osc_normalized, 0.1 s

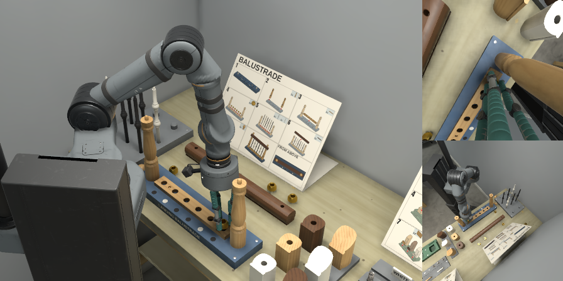R 192 -287 931, -12 -7 -99, -82 -56 14, 28. Base. Camera -885 -385 2083, 78 9 -63, 11 -99 -1

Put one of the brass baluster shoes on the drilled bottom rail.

[0.003, 0.002, -0.013, 0.000, 0.000, 0.000, 0.66, 0.000, 0.000, 0.000]
